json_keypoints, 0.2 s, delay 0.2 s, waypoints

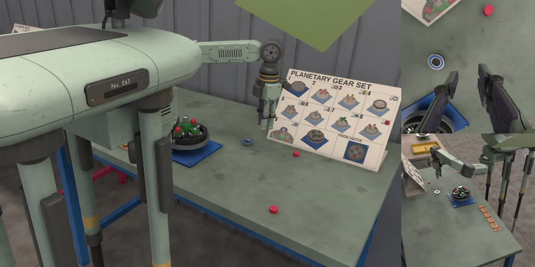R 652 -117 129, -1 1 -100, -55 -83 -1, 33. Base. Camera -328 -575 600, 72 54 -44, 60 -80 1
{"arm": {"points": [653.4, -118.7, 249.4, 666.8, -94.9, 129.6, 637.6, -139.2, 129.3]}, "base": [0.0, 0.0, 0.000]}

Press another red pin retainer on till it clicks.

{"arm": {"points": [711.6, -194.0, 214.0, 726.5, -171.5, 94.2, 695.9, -214.8, 93.9]}, "base": [0.4, -0.1, 0.000]}
